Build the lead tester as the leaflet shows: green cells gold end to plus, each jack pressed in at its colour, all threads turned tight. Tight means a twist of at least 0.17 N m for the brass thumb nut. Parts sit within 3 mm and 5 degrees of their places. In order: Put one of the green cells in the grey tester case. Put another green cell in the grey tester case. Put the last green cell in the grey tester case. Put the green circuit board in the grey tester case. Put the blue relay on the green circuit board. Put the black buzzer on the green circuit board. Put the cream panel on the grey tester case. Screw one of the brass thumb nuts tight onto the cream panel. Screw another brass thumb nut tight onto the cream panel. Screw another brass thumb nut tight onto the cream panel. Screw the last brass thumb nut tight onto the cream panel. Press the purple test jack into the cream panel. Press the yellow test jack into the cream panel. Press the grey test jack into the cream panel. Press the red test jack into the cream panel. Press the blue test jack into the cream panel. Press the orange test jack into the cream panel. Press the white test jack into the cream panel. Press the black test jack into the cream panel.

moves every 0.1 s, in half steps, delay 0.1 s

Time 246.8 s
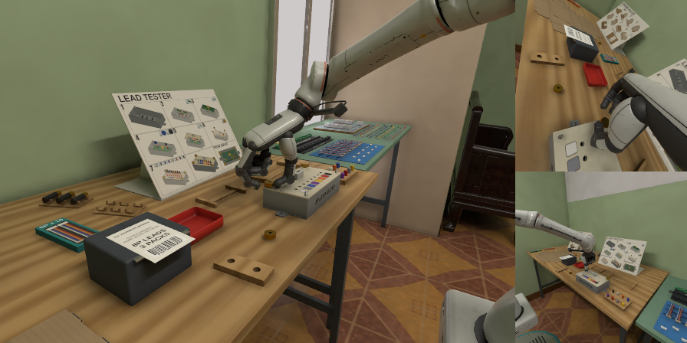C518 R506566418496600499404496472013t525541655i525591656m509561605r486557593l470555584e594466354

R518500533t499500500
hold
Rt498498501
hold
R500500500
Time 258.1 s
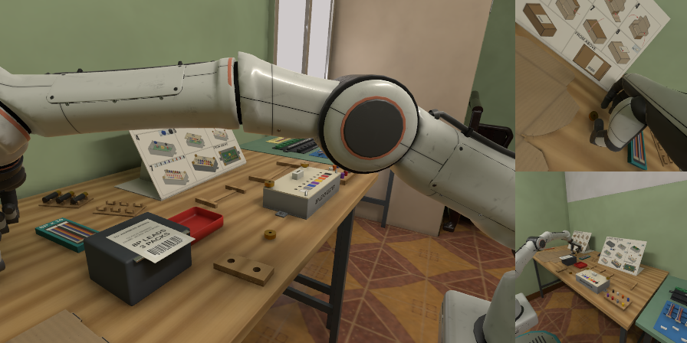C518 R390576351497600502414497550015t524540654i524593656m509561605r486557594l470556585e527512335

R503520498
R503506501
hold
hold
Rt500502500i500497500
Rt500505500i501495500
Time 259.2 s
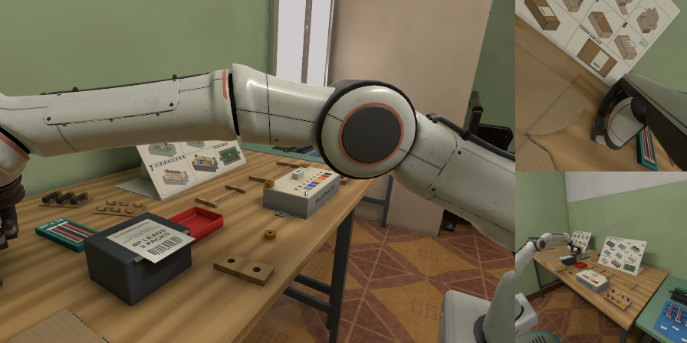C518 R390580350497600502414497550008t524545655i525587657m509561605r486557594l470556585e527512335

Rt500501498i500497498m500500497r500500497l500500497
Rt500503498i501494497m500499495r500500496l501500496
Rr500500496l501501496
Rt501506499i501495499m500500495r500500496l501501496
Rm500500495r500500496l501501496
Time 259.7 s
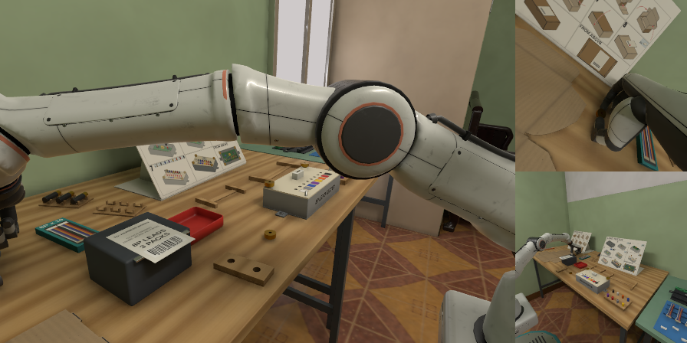C518 R390581350497600502414497550006t524545654i525585656m509561599r486557588l470557579e527512335

Rr500501496
R502494499i501495498m500500496r500501496l500501497
R503482501m500500496r500501496l500501497
R503464501m500500496r499501496l500501497
R505438502501496502500m500501497l500501497
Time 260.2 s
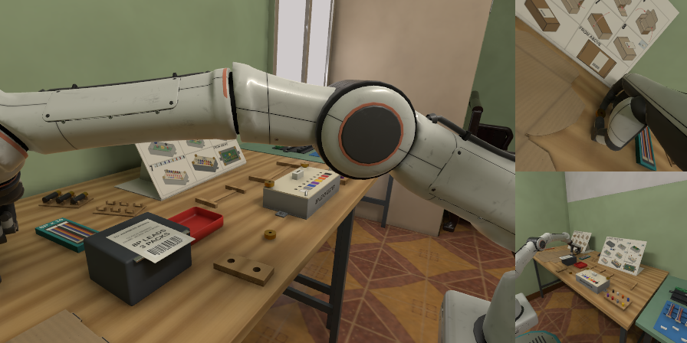C518 R390577350497600502414497550006t524545654i526585656m509561593r486558582l470558575e527512335

R511420503500494500500m500502498r499502498
R526408511500494500500t500504499m500502498l500501498
R540410519500492500500m500502498r500502499
R557434525500492500500i500496498r500502499
R569466530499494498500t501505498
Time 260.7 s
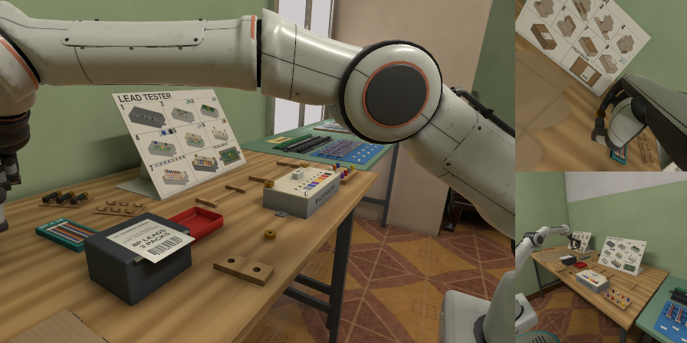C518 R398556354496600502411496544008t524545654i526585656m509564589r486560580l469559572e536498337

R578484534499494498500
R589490540500492500500
R598496544500492500500
R600500545499492498500
R600500545499492498500
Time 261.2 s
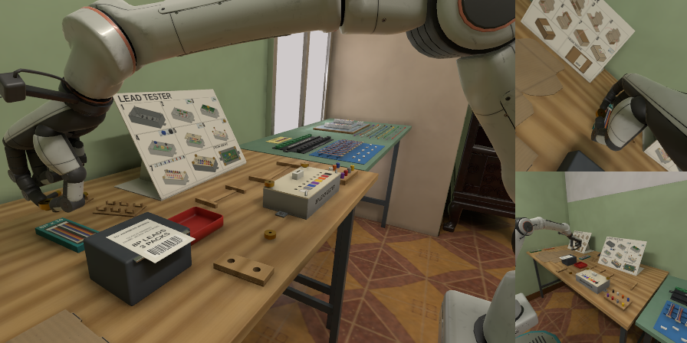C518 R422554365495600502408495538008t524545654i525585656m509564589r486561580l469559572e560477341

R599500543499492498500
R599500543498492497500
R599500546500492496500
R599498546501492497500
R598498544499492498500
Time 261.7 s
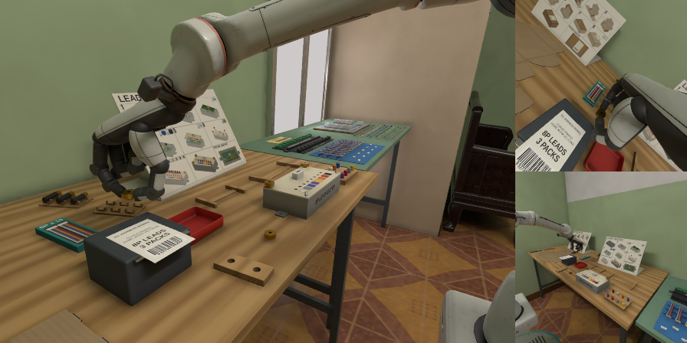C518 R449554377495600502405495530008t524545654i525585656m509564589r486561580l469559572e582467342

R598500544498492497500
R598500544500492496500
R598498544501492497500
R598498544501490497500
R599500546498490497500
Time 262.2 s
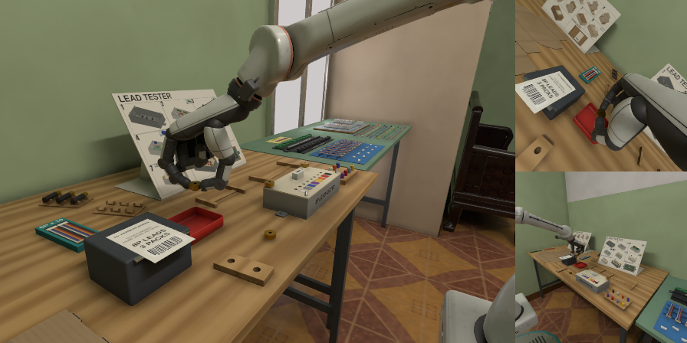C518 R475554390495600502403495523008t524545654i525585656m509564589r486561580l469559572e600463338

R598500544498492497500
R598500544500492496500
R595498543500492496500
R596498545499490498500
R596500545499490498500
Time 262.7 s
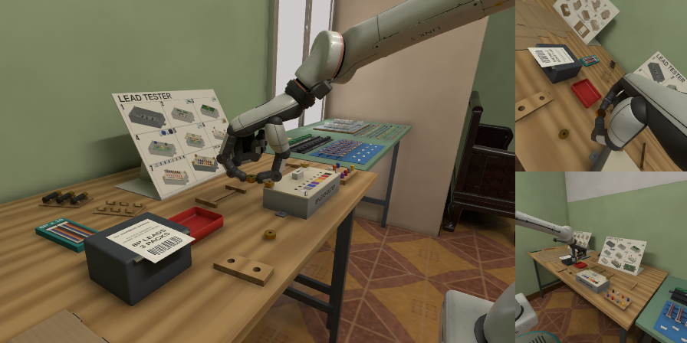C518 R502554402495600501401494515008t524545654i525585656m509564589r486561580l469559572e610463331

R596502545500492496500
R596502545500492496500
R584506540500492496500
R569514535500492496500
R550522525
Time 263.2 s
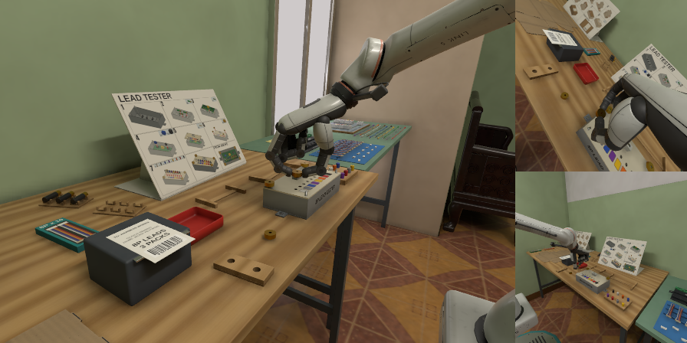C518 R526556413495600501400495508008t524545654i525585656m509564589r486561580l469559572e610463328

R528526514498496497500
R510522506
R502510503
hold
R500498500
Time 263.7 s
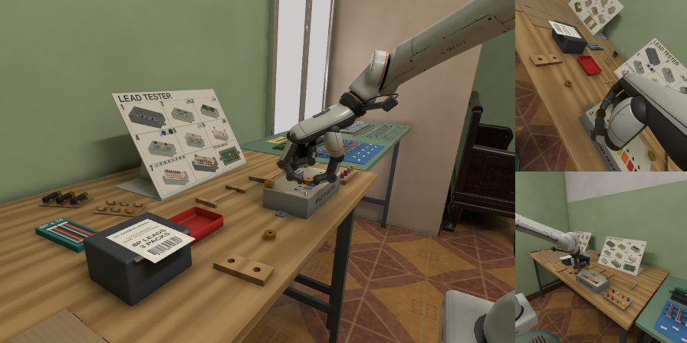C518 R530560415496600500400496506008t524545654i525585656m509564589r486561580l469559572e609463330

hold
hold
hold
R499500498
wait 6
R499502489
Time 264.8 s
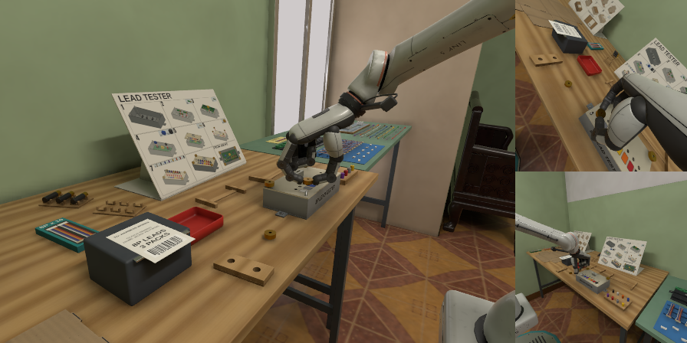C518 R529560415496600500400496506008t524545654i525585656m509564589r486561580l469559572e609463330

R497504481497500499500
R498506483
R499508489
R499508494
R499506498
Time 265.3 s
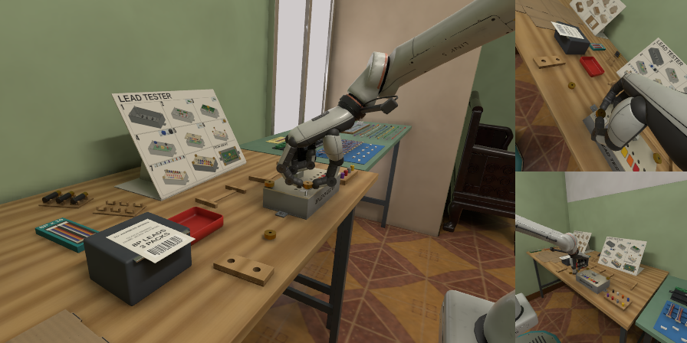C518 R529562412497600499400497506008t524545654i525585656m509564589r486561580l469559572e610463329

R498504501
R499504503
hold
R500502500
R500504500
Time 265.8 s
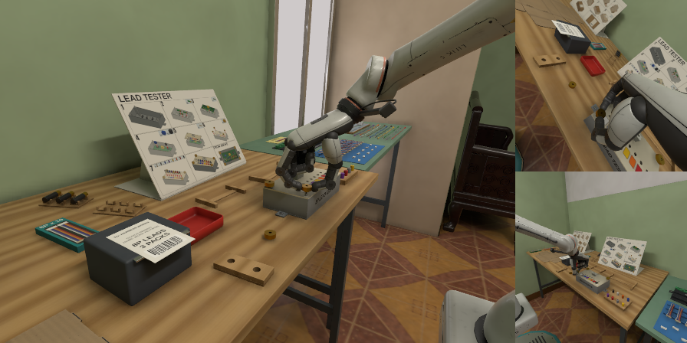C518 R528563412497600499400497506008t524545654i525585656m509564589r486561580l469559572e609463330

R500506500
R502506499
R502506499
hold
hold
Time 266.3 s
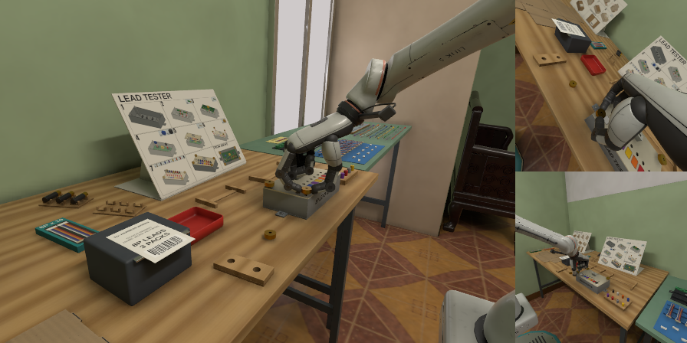C518 R528565412497600499400497506008t524545654i525585656m509564589r486561580l469559572e609463331

hold
Rt500502499i500498499
R501502497t500499500i500499500
R502500483i500501500
R506498474503500501500t500498500i500502500
R526498502t500498500i500502499
R544500538t500497500i500502499
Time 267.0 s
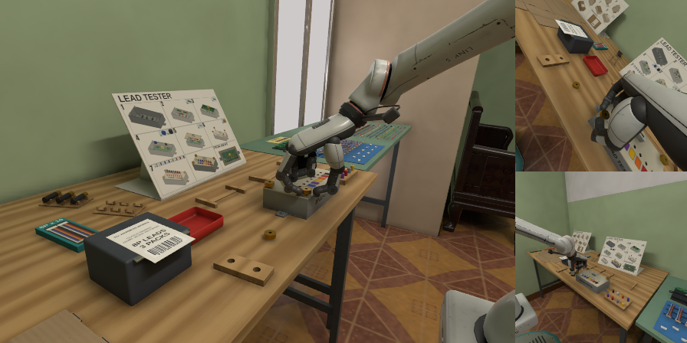C518 R530565409496600500400496506013t524543654i525592658m509564589r486561580l469559572e611463327

R530502550t500499500
R505502538i501489497
R473498508i501491497
R452496483i500498499m500499503r500499502l500499502
R449498462i500502500m500499508r500500505
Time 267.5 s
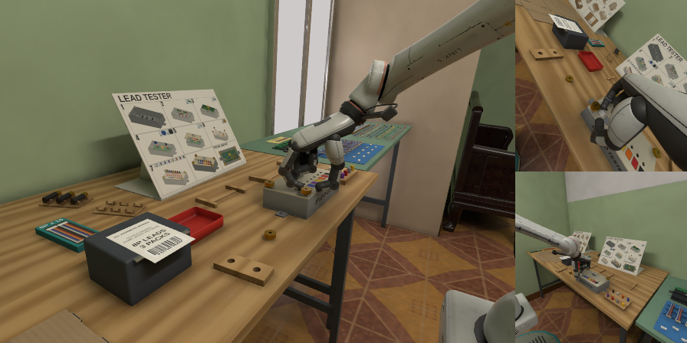C518 R528565415497600500400497506012t524542654i525588655m509564590r486561580l469559572e608463333

R459498452m500497510r500498505l500499506
R479498450t503504500m500500508l500499504
R496502459t507510498m500500505r500499503l501499503
R524502489t504511497r500500503l501500502
R548500517t501504499m500500502r500500503l501500502
